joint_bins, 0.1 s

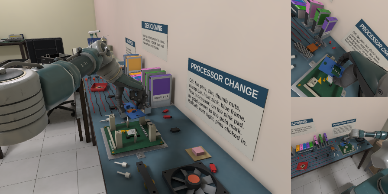R joints 88 52 -88 113 57 -69 58, 569 -128 114, 3 0 -100, 99 14 3, 45, tips 15 16 124, 24 77 126, 6 76 125, -10 42 56, -22 42 51. Torso joints 606. Base. Camera 371 -772 429, 34 86 -38, 93 -37 -1

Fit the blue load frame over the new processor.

125 129 127 130 121 124 139 81 128 128 128 128 128 128 128 128 128 128 128 128 128 128 128 128 128 128 128
